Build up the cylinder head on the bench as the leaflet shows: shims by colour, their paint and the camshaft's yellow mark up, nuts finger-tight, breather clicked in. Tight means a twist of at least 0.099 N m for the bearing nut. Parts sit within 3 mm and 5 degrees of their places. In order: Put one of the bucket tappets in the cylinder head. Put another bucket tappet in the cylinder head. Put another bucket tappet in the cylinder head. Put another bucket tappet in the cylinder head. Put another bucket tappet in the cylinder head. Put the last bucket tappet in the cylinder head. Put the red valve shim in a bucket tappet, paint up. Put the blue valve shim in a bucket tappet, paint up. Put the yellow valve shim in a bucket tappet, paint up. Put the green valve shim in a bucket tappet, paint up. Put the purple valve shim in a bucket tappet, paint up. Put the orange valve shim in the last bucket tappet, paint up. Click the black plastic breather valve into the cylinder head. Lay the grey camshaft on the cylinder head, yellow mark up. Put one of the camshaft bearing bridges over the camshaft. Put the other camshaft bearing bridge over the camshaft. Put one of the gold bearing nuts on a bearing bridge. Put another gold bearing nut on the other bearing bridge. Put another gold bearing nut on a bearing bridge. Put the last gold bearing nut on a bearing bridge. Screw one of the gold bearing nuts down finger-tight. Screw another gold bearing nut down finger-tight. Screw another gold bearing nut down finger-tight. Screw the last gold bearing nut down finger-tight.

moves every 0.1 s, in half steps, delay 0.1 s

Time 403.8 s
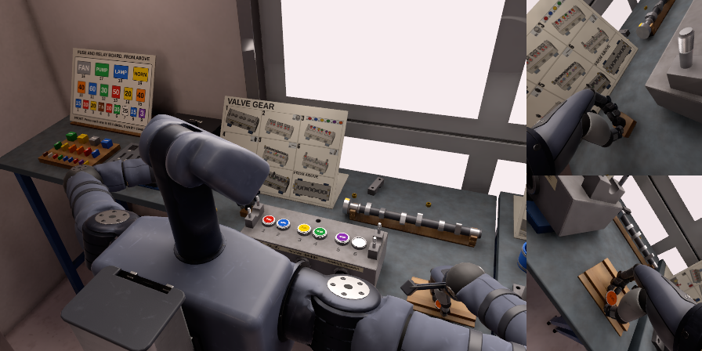C535 R587711414512599499508500600026t515525625i524565625m506566626r490540566l478539559e593636316 L472705512500600501419501442020t515470624i523436625m506435625r490460566l479461559e376650473

Rt501510498i499495499r500500497l501500497 Lt505462482i497521492m499520491r500500497l501500497
Rt501507499i499496500 Lt505462480i497521491m499518491r500500497
Rr500500497l501500497 Lt505463481i496521491m499518491r500500497l501499497
Ri499496499r500500497l500500498 Lt505465482r500500497
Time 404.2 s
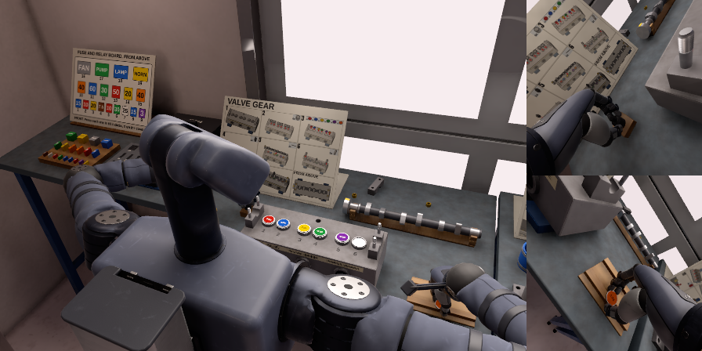C535 R587711414512599499508500600024t515526624i524565626m506566625r490540563l479539557e593636316 L472705512500600501419501442012t515466623i525439625m506439624r490460563l479461557e376650473

Rl500501498 Lt506467484i495520492r500500497l500500498
R500498500t501507499r500501498l500501498 Lt505471487i497519493m501515493r500500497l500500498
R498480499r500501498 Lt504472488i498518493m501514494l500500498
R496456502i500495499l500501498 Lt503474488i498518493m501513494r500499498l500499498
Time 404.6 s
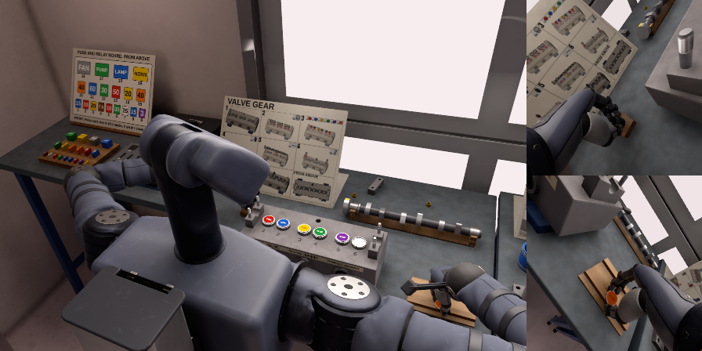C535 R587710414512599499509500600024t515526624i524565626m506566625r490541560l479540554e592636316 L472705512500600501418501442013t515466623i524438625m505440624r490460559l479460554e376650473

R487432510500496500500m500497499r500501498 Lt503476490i497516494m500512495l500499498
R474416520500492500500t500508498 Lt502477491i496515495m500511495r500499498
R461410528500490500500l500501499 Lt502479492i496514495r499499499l500499499
R453414535500488500500t501508498r499501499
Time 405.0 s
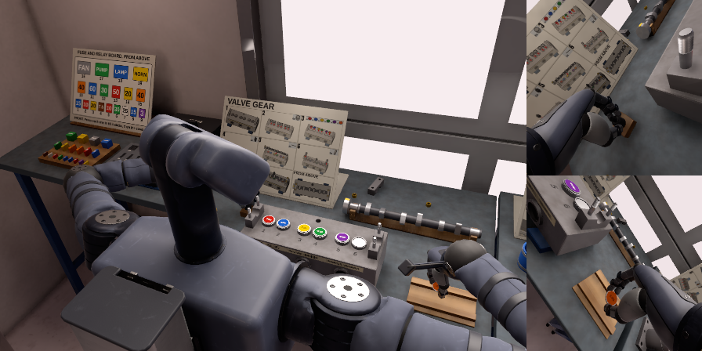C535 R583695417513599500505500600024t515527624i524565626m506566625r490542558l478541553e592635314 L472705512500600501419501442013t515467623i524438625m506439625r490459557l478459551e376650473

R449420539500488500500t501509498 Lt502480492i498514495m500510495r500498499
R444424543500488500500r500501499l500500499
R439430546500488500500r500501499e530496579 Lt502478492i498515495e502500501
R437434550500488500500 Lt502476491m499511495
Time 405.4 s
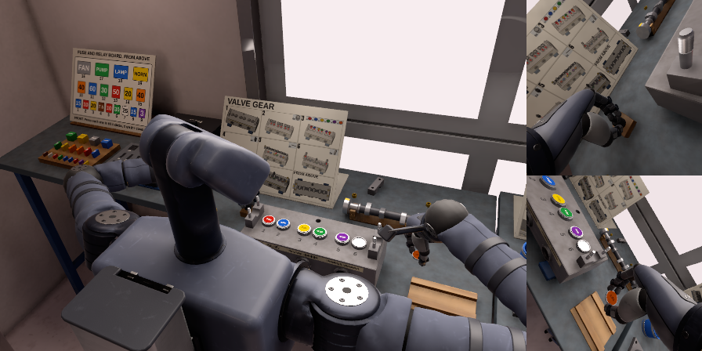C535 R572678425513599501496499600024t515527624i525565626m506566625r490542557l478542551e597636325 L472705512500600501419501442013t515467623i525438625m506439625r490457556l478458551e376650473

R434442553500488500500 Li497515494r499500500
R427456555499488502500 Lt503476490
R426476557499490502500 Lt503477491
R427500555500490500500 Li496513495
